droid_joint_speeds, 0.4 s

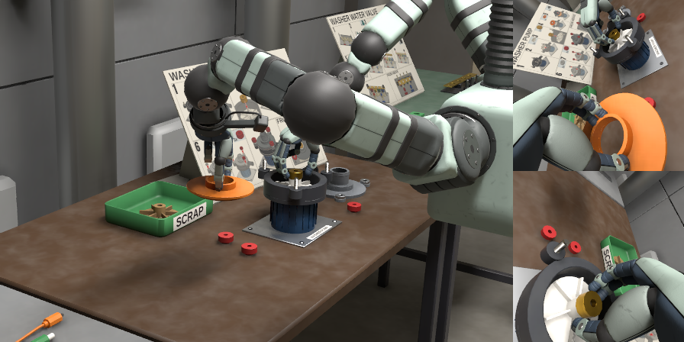R joints 145 11 42 123 17 2 -29, 427 7 118, -1 -1 -100, 69 72 -2, 32, tips 13 17 104, 20 63 105, 5 62 105, -9 33 52. L joints 158 67 36 113 51 -36 -97, 427 274 176, -1 0 -100, -47 88 0, 45, tips 12 -9 105, 20 -67 106, 5 -68 105, -9 -36 47. Torso joints 658. Base. Camera -331 1405 643, 49 -81 -32, -85 -53 3

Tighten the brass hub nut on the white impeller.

[-0.38, -0.01, -0.21, -0.83, -0.76, -1.64, -1.98, 0.59, 0.000, 0.000, 0.000, -0.002, -0.004, 0.000, 0.000, 0.000, 0.000, 0.000, 0.000, 0.004, 0.01, 0.01, 0.00, 0.00, 0.00, 0.00, -0.01, 0.62, 0.000, 0.000, 0.000, 0.000, 0.000, 0.000, 0.000, 0.000, 0.000, 0.000, 0.000, 0.000, 0.000, 0.000, 0.000, 0.000]
